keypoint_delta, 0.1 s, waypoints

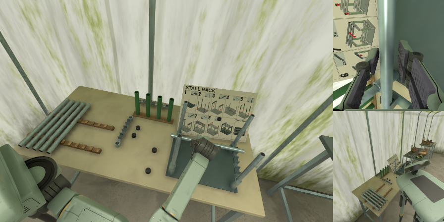R 226 689 493, 14 74 66, -14 67 -73, 32. Base. Camera 781, 6 70 72, 100 -9 0

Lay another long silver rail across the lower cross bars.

R494459473497502499497501498 B500499500
